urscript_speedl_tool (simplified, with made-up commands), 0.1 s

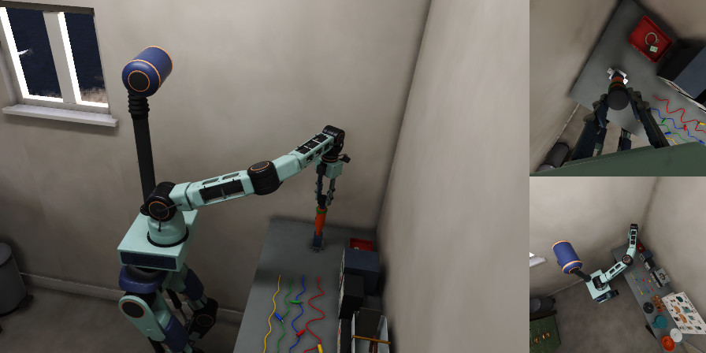R 280 934 1366, -1 100 -1, 64 0 -77, 41. Base. Camera 1186, 2 52 85, 100 -4 0

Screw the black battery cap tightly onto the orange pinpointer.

speedl(in_tool([-0.002, 0.000, 0.037, 0.00, 0.00, 0.00]), a=5)
rq_move(195)
set_base([0.000, 0.000, 0.00])
